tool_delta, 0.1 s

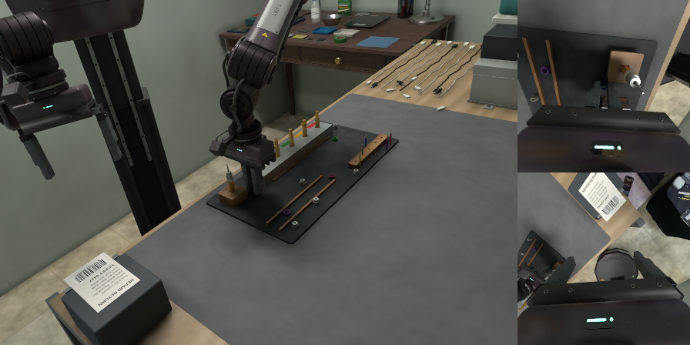R -348 319 593, 12 99 -13, -98 10 -15, 110. L -78 513 744, -1 100 -1, -76 0 66, 12. Base. Camera 539, -7 54 84, 99 13 0

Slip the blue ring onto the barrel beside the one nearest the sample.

R500500500 L491502468500509500488 B500500500
